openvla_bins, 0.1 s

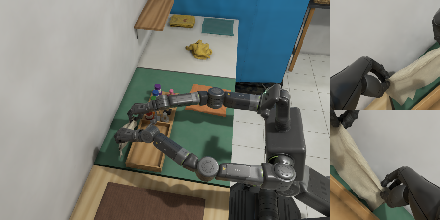R -186 58 1697, -40 59 70, -92 -27 -30, 0, tips 15 44 122, 25 53 124, 1 53 125, -11 43 56, -22 41 51. L -228 163 1526, -40 58 71, 84 54 3, 0, tips 17 -43 122, 23 -55 125, 6 -53 124, -10 -43 56, -22 -42 51. Base. Camera 1327, -1 -71 -71

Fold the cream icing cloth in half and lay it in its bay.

129 129 128 128 128 128 0 128 128 128 128 128 128 128 128 128 128 128 128 128 128 128 130 128 128 128 128 128 0 128 128 128 128 128 128 128 128 128 128 128 128 128 128 128 128 128 128
